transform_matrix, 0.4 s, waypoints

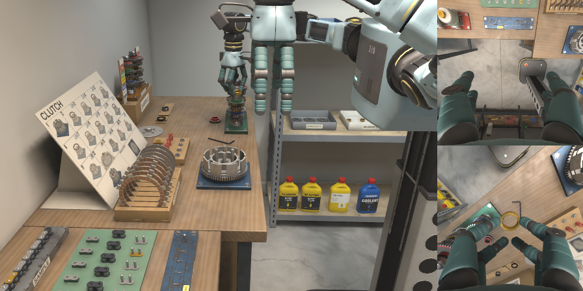R 458 -308 193, 0 1 -100, 58 81 1, 28, tips 19 -22 131, 19 22 131, -19 10 127, -19 -10 127. L 404 380 387, 0 0 -100, 0 -100 0, 112, tips 19 66 131, 19 -66 131, -19 -66 131, -19 66 131. Base. Camera 464 958 561, 3 -91 -42, -100 -3 0
right matrix: -0.813 0.582 0.003 0.458 0.582 0.813 0.010 -0.308 0.003 0.010 -1.000 0.193; gripper: 0.028; thumb: 0.019 -0.022 0.131; index: 0.019 0.022 0.131; middle: -0.019 0.010 0.127; ring: -0.019 -0.010 0.127
left matrix: 1.000 0.001 -0.002 0.404 0.001 -1.000 0.000 0.380 -0.002 0.000 -1.000 0.387; gripper: 0.112; thumb: 0.019 0.066 0.131; index: 0.019 -0.066 0.131; middle: -0.019 -0.066 0.131; ring: -0.019 0.066 0.131
base: 0.000 0.000 0.000

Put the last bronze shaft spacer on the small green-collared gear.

right matrix: -0.946 0.325 0.003 0.464 0.325 0.946 -0.001 -0.417 -0.003 0.000 -1.000 0.201; gripper: 0.013; thumb: 0.019 -0.019 0.131; index: 0.018 0.016 0.129; middle: -0.019 0.017 0.130; ring: -0.019 -0.017 0.130
left matrix: 1.000 0.001 -0.002 0.404 0.001 -1.000 0.000 0.379 -0.002 0.000 -1.000 0.387
